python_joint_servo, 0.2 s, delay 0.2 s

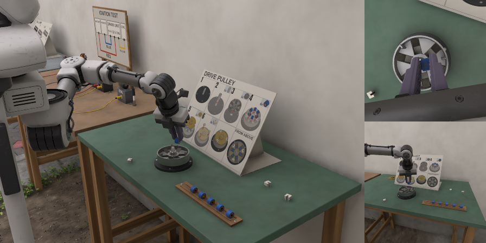R joints -69 103 84 129 -82 -89 82, 673 64 108, 31 22 -93, 58 -81 0, 14. Torso joints 627. Base. Camera 104 -1110 676, 42 83 -37, 89 -46 -4
arm.servo_j([-1.197, 1.798, 1.473, 2.257, -1.427, -1.547, 1.435])
arm.gripper.move(0.014)
torso.move(0.627)
base.move(0.000, 0.000, 0.000)

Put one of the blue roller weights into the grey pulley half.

arm.servo_j([-1.240, 1.779, 1.506, 2.217, -1.391, -1.525, 1.478])
arm.gripper.move(0.012)
